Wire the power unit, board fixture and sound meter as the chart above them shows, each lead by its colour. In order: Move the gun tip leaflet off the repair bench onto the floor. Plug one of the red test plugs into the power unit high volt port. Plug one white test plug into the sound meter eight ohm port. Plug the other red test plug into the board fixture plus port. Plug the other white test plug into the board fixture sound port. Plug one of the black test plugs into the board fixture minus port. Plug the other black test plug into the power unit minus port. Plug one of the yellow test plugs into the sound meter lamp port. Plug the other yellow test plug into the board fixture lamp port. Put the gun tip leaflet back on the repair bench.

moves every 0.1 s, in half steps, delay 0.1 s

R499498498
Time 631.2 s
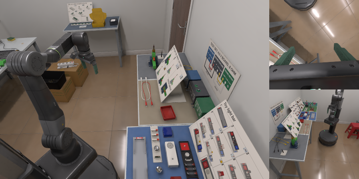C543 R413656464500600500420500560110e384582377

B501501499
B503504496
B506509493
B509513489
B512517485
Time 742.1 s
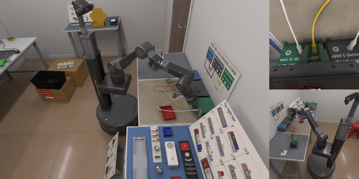C543 R592716426545590500501500600026e507638495

hold
R490480503
R480462508500498500500
R472452528499490498500
R472458555499482498500
R475474587501470497500
R480492609501462497500
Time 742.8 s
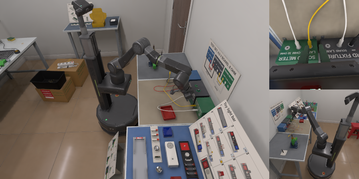C543 R586707434546589504491501600026e500627502

R481502620501458497500
R482502626501456497500
R482502626503456496500
R482504626503456496500
R480504627503454496500
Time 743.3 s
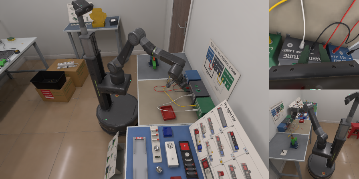C543 R581708463544587520457501590026e495618512

R478504628503454496500
R479504625504456498500
R479504625504456498500
R479504625504454498500
R476502625505456497500
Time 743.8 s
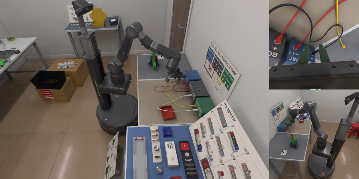C543 R575709500533585540422501562026e490611526

R478504615504460498500
R480502605504462500500
R484502587504468500500
R485502568504474498500
R489500548502482499500
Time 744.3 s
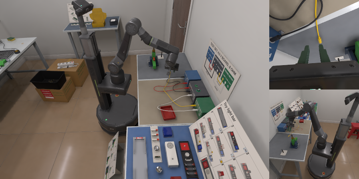C543 R570711528518584552405500532026e490609534

R492500533500488500500
R495500516
hold
hold
R500498500
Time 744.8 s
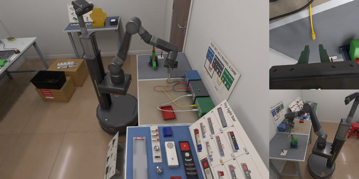C543 R568711533514583553403501525026e490609536

hold
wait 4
R499514503
R501530506503500501500
R503540510503498501500
R501540511
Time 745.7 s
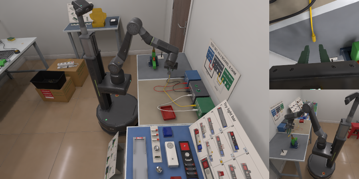C543 R569715534513583554403500525026e492610535

R500536509
R499532507
R500524504
R499514503
R498506501
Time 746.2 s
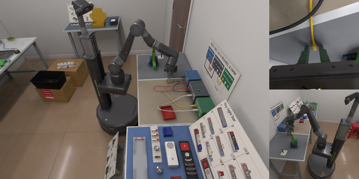C543 R569724536513583554403500524026e498613535

hold
hold
R498500501500500500474
hold
hold
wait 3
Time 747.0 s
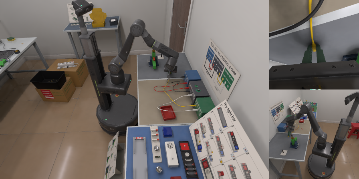C543 R569724536513583555403500524010e498614535

hold
hold
R496480500
R487464497500504500500
R465460489499512498500
R443466477500522500500
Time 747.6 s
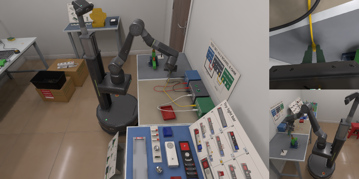C543 R568721536514583554403500525010e495612535

R431466457500532500500
R433464435500540500500
R454458414500542500500
R478452399500542500500
R494450391499540503500
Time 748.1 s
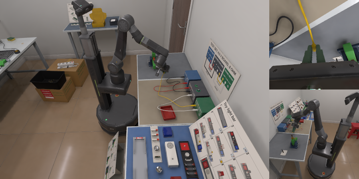C543 R553711521530583548415500553010e475603535

R502452389498540501500
R510456387500540500500
R514460387500540500500
R522472385500540500500
R527484383499542498500
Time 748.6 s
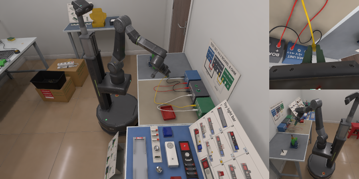C543 R555698488546583532444499583010e472603527

R535502383497542499500
R540520390497542499500
R546538398499540498500
R550548405499536498500
R549550416498532501500
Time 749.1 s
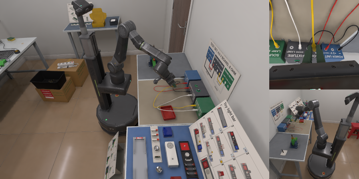C543 R565701460554583514475500597010e480609516

R546546432498528501500
R542536451497522499500
R543528469499514498500
R545522483499508498500
R546520492
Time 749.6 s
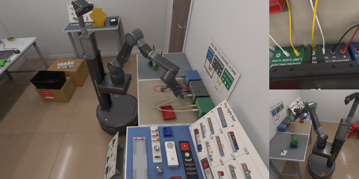C543 R579713443556583501499500600010e494621506

R535512498
R522506500
R511502503500502500500
hold
hold
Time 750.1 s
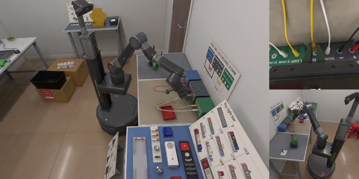C543 R586716442556583500501500600010e498624505

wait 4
R499496503
hold
hold
hold
R501498502
R505500502
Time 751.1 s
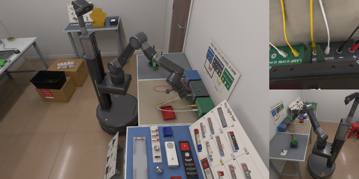C543 R586716442556583500501500600010e498624505

R508500503
R508498503498500501500
R507498501
R509498500
R510498502
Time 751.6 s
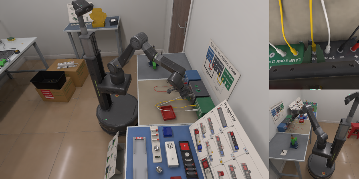C543 R589716442556583499501500600010e500625505

R510498502
R510498502
R512498501500500500500
R514498502
R514498502
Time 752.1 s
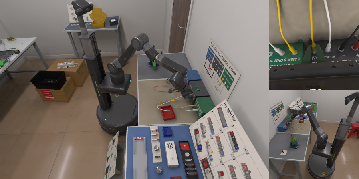C543 R591716442555584500500500600010e501627504

R516498501
R518498500
R518498500
R512498501
hold
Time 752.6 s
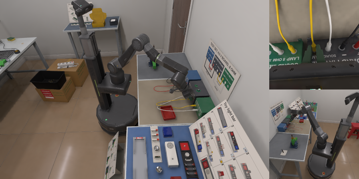C543 R592716442554584500500500600010e502628504

hold
R503498501
R496498502
R496498502
hold
hold
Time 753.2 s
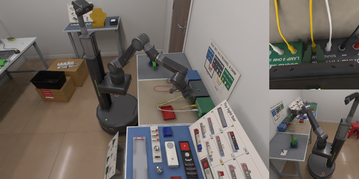C543 R592716442555583500500500600010e502627504

hold
R496498502
hold
hold
R496498502500500500516
R498498501
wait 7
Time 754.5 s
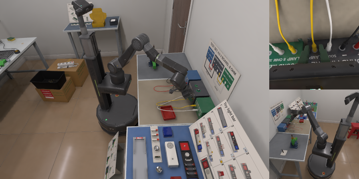C543 R592716442556583500500500600026e501627504

R502498504
hold
hold
hold
R487480502
R476460501
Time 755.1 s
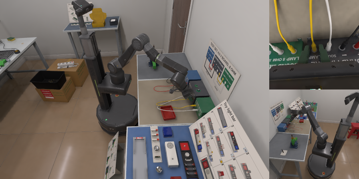C543 R591715442556583500500500600026e501626505

R464438500
R455428500
R441418499501502502500
R427422493500504504506
R406452474501512511500
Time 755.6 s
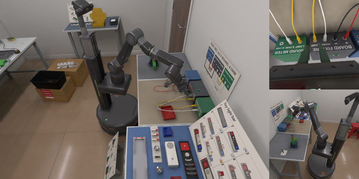C543 R580698441555583499501500600026e492618508

R389490458503522519508
R383520452503528523500
R382530450501530524500
R381536453502532526500
R381536456502534526503
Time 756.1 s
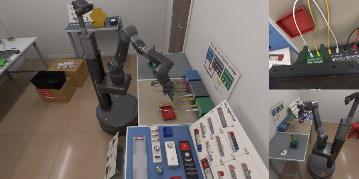C543 R550699429538592490523501597034e481613509

R380536458500534527500
R379536461500534527500
R376536465499534525500
R374534468498534526500
R374532473496534527500
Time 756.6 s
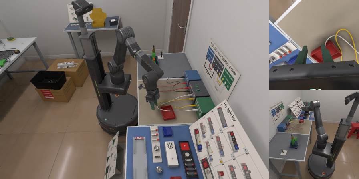C543 R514709417509598482554510584037e474612504

R374530477497534529504
R371528481495534530500
R369526482494534528505
R368524484492534529500
R369522486490532530505
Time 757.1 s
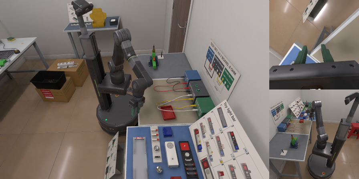C543 R483716411482596480571527565042e470613500

R369520491489532531500
R368520493487532531500
R369520495485530532500
R369520495483528533503
R369520495480526535500
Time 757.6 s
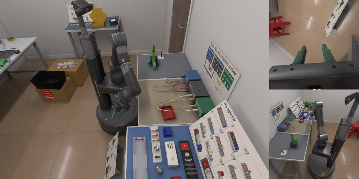C543 R448721408450584480575554539046e465616492

R372524496475524535503
R376532491471520535500
R383544486468514534500
R402564476464506530500
R425586469463496524505
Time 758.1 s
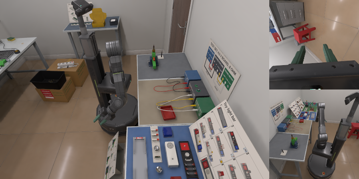C543 R413732404422555471557582505049e454627475

R457606468465488511500
R483618471470482502500
R505622479474480493500
R520626486478478487500
R529626492482480482500
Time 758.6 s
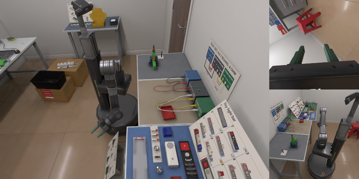C543 R408759397426544450555583491054e445646459

R536626500487482480500
R542624508491482478500
R545624513493484477500
R548624518496486475500
R549622522496486475500
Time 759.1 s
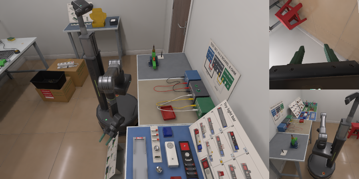C543 R418792398443550435571570492054e440670447

R551618525497488477500
R550616528500490478500
R551616530502492481500
R549614529503494483500
R543608527503496487500
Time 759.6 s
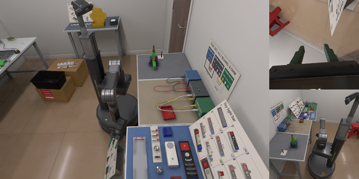C543 R432827406460560431584554499054e442701442

R536598522500496491500
R527582518
R517566511501498497500
R510546506501500497500
R504528503
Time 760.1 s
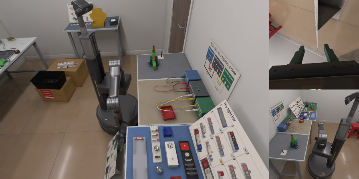C543 R439848410464562430587550500054e446721443

R501512502
R501504502
hold
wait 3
R500498500
R501498497
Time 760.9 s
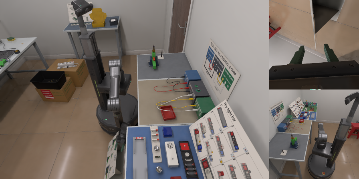C543 R439850410464562430587550500054e446723443

hold
hold
hold
R499502503
R499510503e500512500
R500516500
